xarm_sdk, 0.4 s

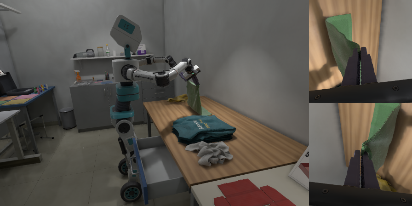R 611 -228 1083, 56 37 -74, -82 13 -56, 4. L 618 20 1081, 57 -30 -77, 82 7 57, 4. Base. Camera -79 -1556 1381, 22 93 -29, 97 -24 -5
right.set_servo_cartesian([610.9, -228.4, 1082.7, -143.1, 22.0, -83.6])
right.set_gripper_position(25)
left.set_servo_cartesian([617.9, 19.8, 1080.6, 143.3, 16.4, 83.1])
left.set_gripper_position(24)
base.move(0.0, 0.0, 0.0)

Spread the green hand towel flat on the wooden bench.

right.set_servo_cartesian([548.6, -232.3, 1026.2, -148.8, 21.9, -85.1])
right.set_gripper_position(33)
left.set_servo_cartesian([555.7, 26.5, 1024.3, 148.6, 17.0, 84.4])
left.set_gripper_position(35)
